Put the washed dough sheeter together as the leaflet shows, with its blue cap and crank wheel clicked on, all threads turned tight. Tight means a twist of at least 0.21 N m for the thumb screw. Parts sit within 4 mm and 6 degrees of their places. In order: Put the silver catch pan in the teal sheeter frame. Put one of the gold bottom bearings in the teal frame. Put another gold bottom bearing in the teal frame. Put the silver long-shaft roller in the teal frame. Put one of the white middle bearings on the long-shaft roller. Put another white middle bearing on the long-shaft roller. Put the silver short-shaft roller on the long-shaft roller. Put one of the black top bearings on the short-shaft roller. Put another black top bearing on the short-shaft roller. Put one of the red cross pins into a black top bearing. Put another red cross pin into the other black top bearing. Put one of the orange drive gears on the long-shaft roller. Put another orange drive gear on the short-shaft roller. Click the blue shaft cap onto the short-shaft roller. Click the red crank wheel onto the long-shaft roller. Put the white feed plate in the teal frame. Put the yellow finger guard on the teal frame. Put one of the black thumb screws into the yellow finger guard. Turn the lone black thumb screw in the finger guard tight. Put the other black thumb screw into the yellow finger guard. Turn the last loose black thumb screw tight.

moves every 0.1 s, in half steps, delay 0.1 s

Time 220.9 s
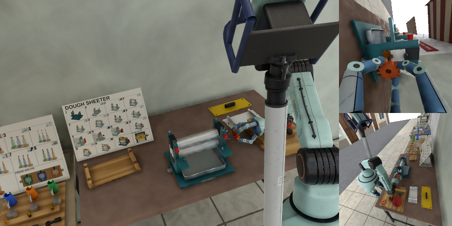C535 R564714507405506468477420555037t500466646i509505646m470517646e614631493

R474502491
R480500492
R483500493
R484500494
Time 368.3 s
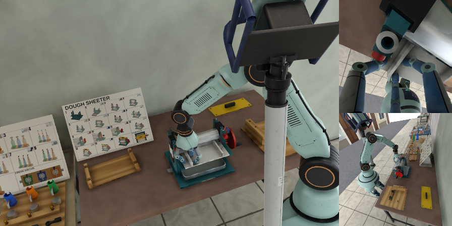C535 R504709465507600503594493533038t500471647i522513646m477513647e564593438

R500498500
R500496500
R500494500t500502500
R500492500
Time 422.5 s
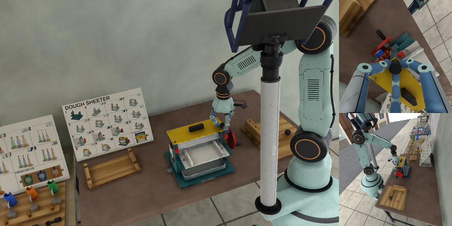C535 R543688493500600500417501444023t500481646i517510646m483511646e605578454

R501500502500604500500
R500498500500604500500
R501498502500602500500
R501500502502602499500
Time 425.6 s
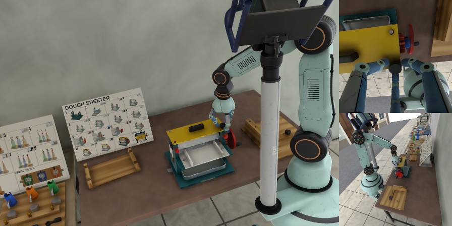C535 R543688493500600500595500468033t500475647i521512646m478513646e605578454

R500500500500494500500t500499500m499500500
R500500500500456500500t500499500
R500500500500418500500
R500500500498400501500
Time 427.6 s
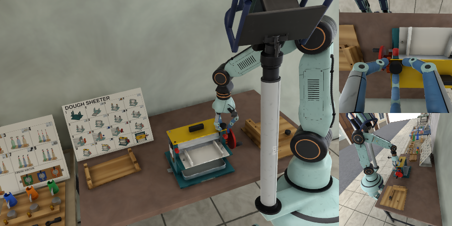C535 R543688493500600500401500510036t500474647i522513646m478513646e605578454

R498500501500396500500
R498500501500396500500
R500500500500398500500
R502500499500398500500
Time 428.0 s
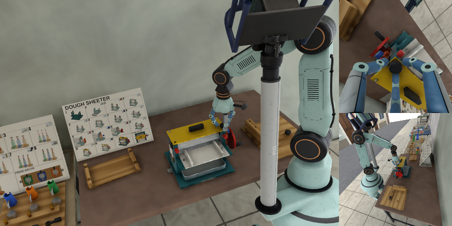C535 R543688493500600500423500437036t500474647i522513646m478513646e605578454

R500500500500396500500
R500500500500396500500
R500500500500404500500
R500500500500440500500
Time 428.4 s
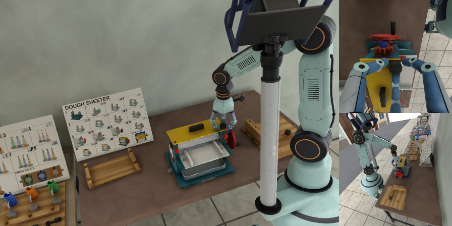C535 R543688493501600500489500401036t500474647i522513646m478513646e605578454

R500500500500478500500
hold
hold
Rt500505500i496498500m503498500
hold
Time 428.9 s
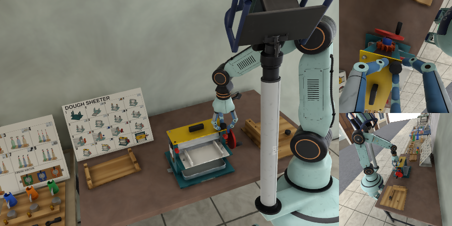C535 R543688493501600500507500400036t500474647i522513646m478513646e605578454

Rt500505500i496498500m503498500
Rt500505500i496498500m503498500
Rt500501500i496498500m503498500
Ri501500500m501499500
Rt500513494i486491492m514492493
R500500500t500524488i473484482m526485483
R500500500500506500500t500525486i470483479m528483480
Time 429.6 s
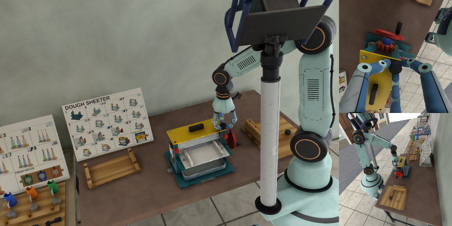C535 R543688493501600500507500400025t500480647i518510646m482511646e605578454

R500498500500544500500t500519490i478487486m521487487
R500498500500584500500t500517491i478488487m520487488
R500498500500602500500t500518491i477487486m521487487
R500498500500606500500t500521489i474486483m524485484
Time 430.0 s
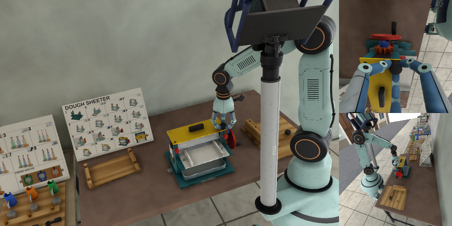C535 R543688493501600500474500403023t500481646i517510646m483511646e605578454

R500498500500606500500t500523487i472485481m527483482
R500498500502606499500t500524487i471484480m528483481
R498498501502606499500m527483481
R498498501500608500500t500523487
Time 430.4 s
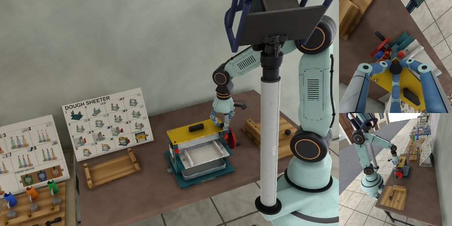C535 R543688493501600500413501450023t500482646i517510646m483511646e605578454

R498498501500606500500
R498498501500606500500
R498498501500606500500i471485481m526483482
R498498501502606499500
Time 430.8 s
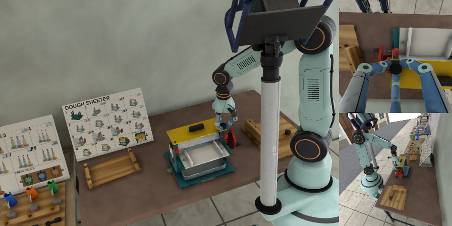C535 R543688493501600500404501528023t500481646i517509646m483511646e605578454

R500498503502606499500
R500498503500606500500
R501498502500606500500
R501498502502600499500
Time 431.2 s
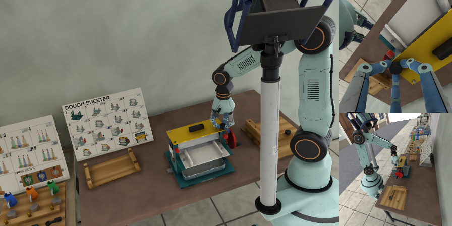C535 R543688493500600500454501589023t500481646i517509646m483511646e605578454

R501498502502562499500
hold
Ri471487481m524482482
R500498503500500500500
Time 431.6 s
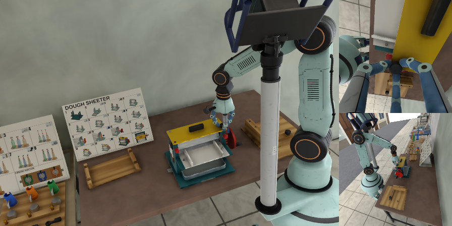C535 R543688493501600500499500600023t500481646i518508646m484511645e605578454

R500498503500506500500
R501498502500536500500i470488481m524481482
R501498502500568500500
R501498502502580499500
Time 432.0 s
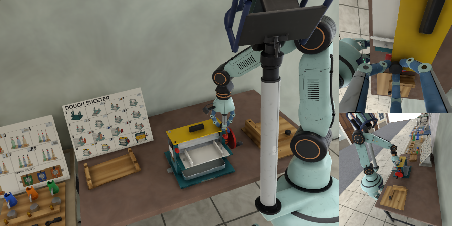C535 R543688493500600500511500599023t500481646i518508646m484511645e605578454

R501498502502584499500
R500498503500586500500t500523487i468490481m521479483
R498498504500582500500i467492481m519477483
R500498503502552499500t501522488i466495481m517475484
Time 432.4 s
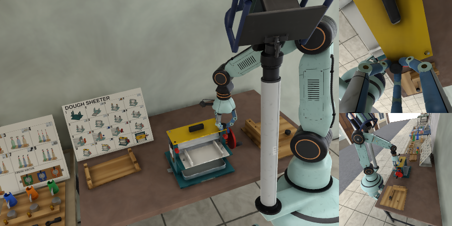C535 R543688493500600500566500575023t500481646i520505646m487514645e605578454

Ri466498482m516473484
Rt501521489i466499483m514472484
Rt501521489i467501483m514471484
Rt501516493i475498488m514478488
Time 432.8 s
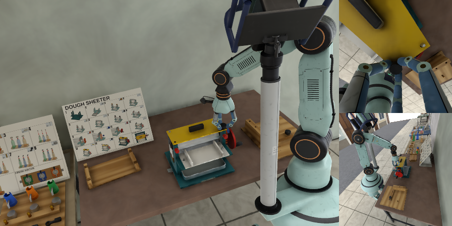C535 R543688493500600500581500559022t500482646i519503645m487516645e605578454

Rt500505498i492499497m505493497
Rt500499500i501500500m500501500
Rt500497500i503502500m498501500
Rt500496500i504504500m496502500
Rt500493499i505508500m491501500
Rt500494500i503509501m492498501
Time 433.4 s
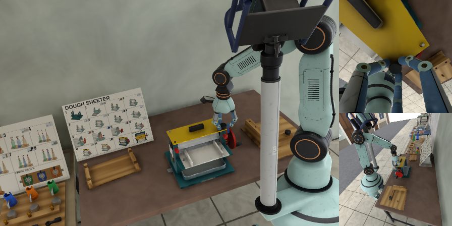C535 R543688493500600500581500558028t500478647i522503646m486517646e605578454

Rt500497500m494497501
Ri500504501m497497501
hold
Rm499499500
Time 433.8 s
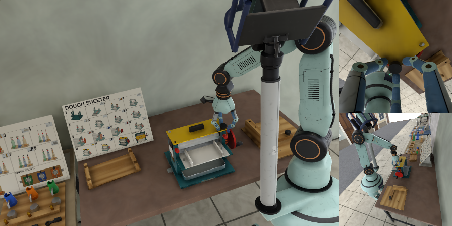C535 R543688493500600500581499558040t500472646i525513647m477515647e605578454

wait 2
R500476500t500497500i502502500m497501500
R501452502
R510442503498492501500
R516448506497484500500
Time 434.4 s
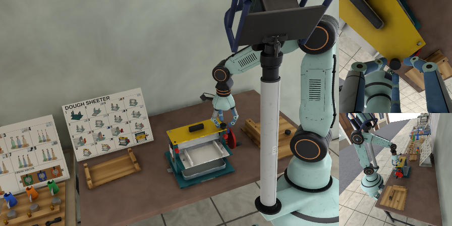C535 R543683493500600501581499558044t500470646i526515647m474515647e607578452

R530470511499474498500
R538496515497468500500
R542510517497464500500
R543514516498462501500
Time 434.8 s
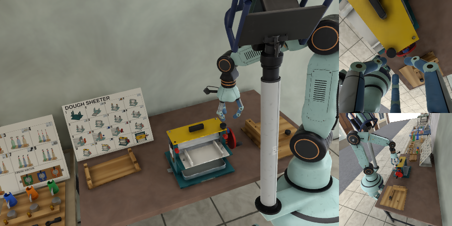C535 R549676495500600499570501572046t500469646i527515647m473515647e612577448

R542516514498464501500
R542516514500464500500
R542516517500462500500
R543518516498462501500
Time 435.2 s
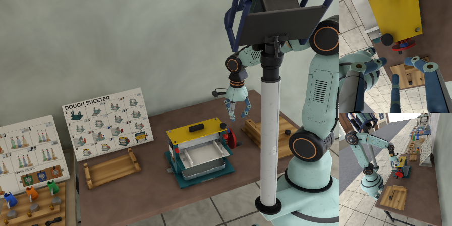C535 R559679499500600498547502588046t500469646i527515647m473515647e614577446

R543518516498464501500
R543518516500464500500
R543520516500464500500
R543520516501464502500
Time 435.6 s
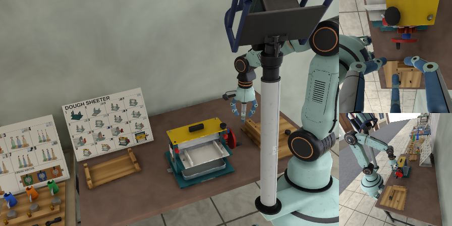C535 R568683502500600496520504598046t500469646i527515647m473515647e613577444

R543520516501462502500
R543520516501462502500
R542520514500464500500
R542520517500464500500
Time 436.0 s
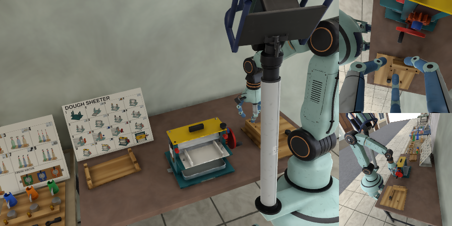C535 R578688506499600496492504600046t500469646i527515647m473515647e612577444

R543522516501462502500
R543522516501464502500
R543522516501464502500
R543522516501462502500
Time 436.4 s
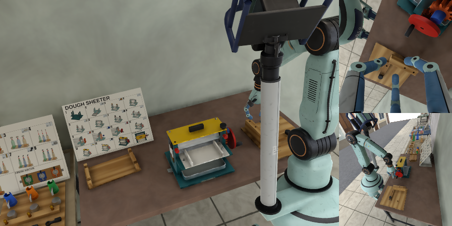C535 R587693509498600496465503594046t500469646i527515647m473515647e610577446

R543522516503462500500
R545522515503464500500
R545522515503464500500
R543522516502464499500
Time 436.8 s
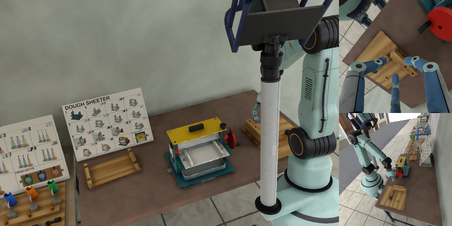C535 R597697513498600497440501580046t500469646i527515647m473515647e609578450

R544522517502462499500
R544522517503462500500
R543524516503464500500
R543524516503464500500
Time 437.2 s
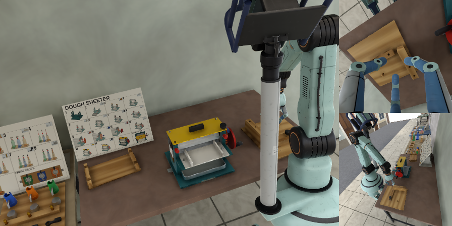C535 R607702516498600497420500560046t500469646i527515647m473515647e608579456

R543522516502464499500
R545522515502464499500
R545524515503462498500
R544524517504462499500
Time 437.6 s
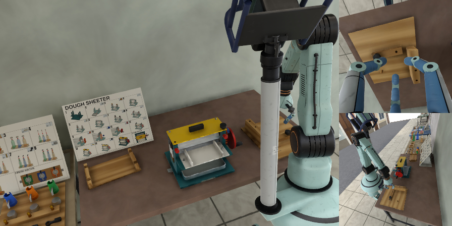C535 R615707519498600498408499540046t500469646i527515647m473515647e609580463

R544524517502464499500
R544524517503464498500
R540522515503466498500
R535518512502472499500
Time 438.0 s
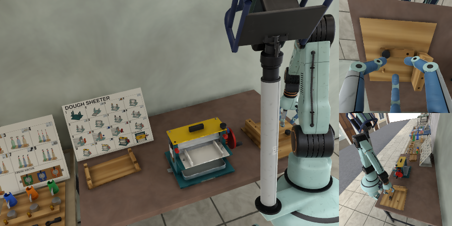C535 R627713524499600499400499509046t500469646i527515647m473515647e612583471

R525512507502480499500
R512508503500488497500
R506504501
hold
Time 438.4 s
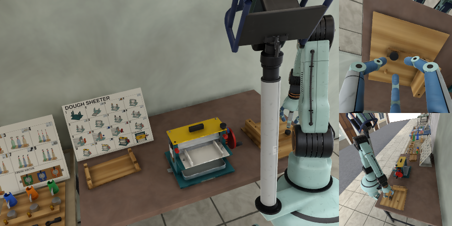C535 R632716525500600500400500493046t500469646i527515647m473515647e614584475

hold
hold
hold
R501524502
R503550505
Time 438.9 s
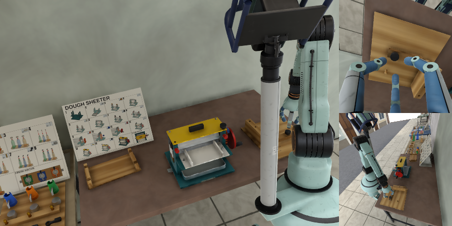C535 R632717526501600500400501492046t500469646i527515647m473515647e614585475

R503558505
R501552502
R500540497
R502526499
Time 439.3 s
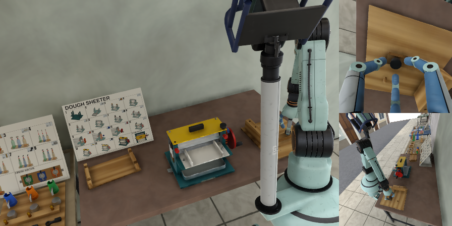C535 R633729526500600500400500492046t500469646i527515647m473515647e617590485

R500514500
hold
hold
hold
Rt500505500i495497500m505497500
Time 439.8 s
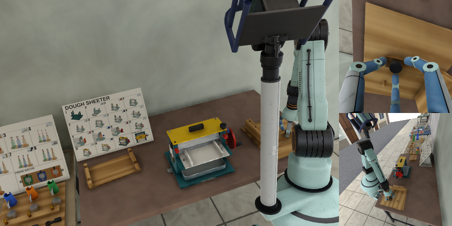C535 R633731526500600500400500492046t500469646i527515647m473515647e618592488

hold
Rt500505500i495497500m505497500
Rt500505500i495497500m505497500
Rt500505500i495497500m505497500
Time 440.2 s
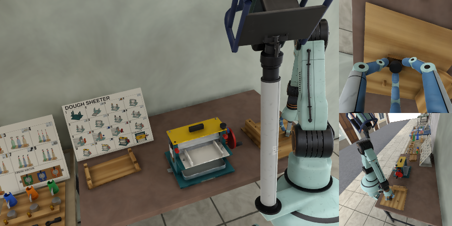C535 R633731526500600500400500492035t500474646i522513647m478513647e618592488

Rt500505500i495497500m505497500
Rt500505500i495497500m505497500
Rt500501500i498499499m502499499
Rt500512494i483490490m517490490
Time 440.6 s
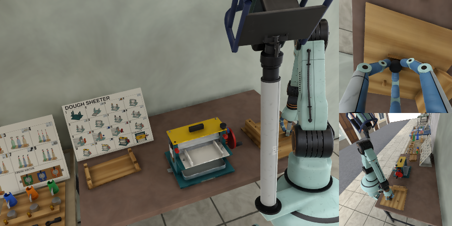C535 R633731526500600500400500492026t500479647i518510648m482510648e618592488

Rt500524486i469482477m531482477
Rt500532479i462478466m538479466
Rt500530480i462478467m538479468
Ri463478468
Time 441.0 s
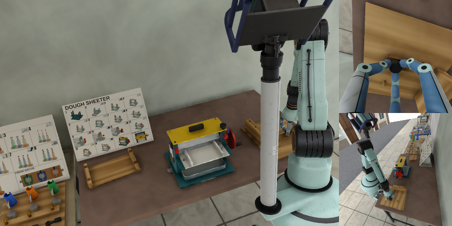C535 R633731526500600500400500492022t500481645i517510646m484509646e618592488

Rt500529482m537479469
hold
hold
R500474500
R497448502501498502500
